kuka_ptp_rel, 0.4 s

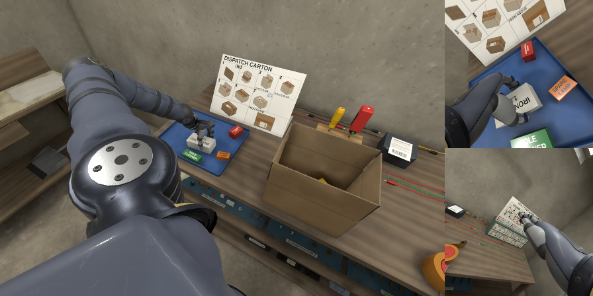R joints 28 101 -26 111 89 -20 11, 548 -428 426, 52 11 -85, 83 18 53, 30, tips 56 104 74, 27 144 97, 4 153 102, -18 145 97, -40 123 85. L joints 87 94 -133 86 72 -17 43, 357 622 45, -8 -14 -99, -85 -50 14, 55, tips 15 -13 124, 23 -82 125, 7 -83 125, -10 -41 57, -22 -41 52. Torso joints 784. Base. Head 57 48. Camera 93 67 693, 36 56 -75, 84 -54 0

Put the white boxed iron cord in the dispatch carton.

R: PTP_REL {A1 -0.14, A2 -0.33, A3 0.32, A4 -0.13, A5 -0.28, A6 -0.32, A7 0.08}
L: PTP_REL {A1 2.64, A2 9.95, A3 14.31, A4 9.02, A5 2.40, A6 -16.65, A7 -8.93}
L: GRIP(40.2)
L: SET_ring({ring_x -0.9, ring_y -1.4, ring_z -1.0})
L: SET_little({little_x -0.6, little_y -0.7, little_z -1.6})
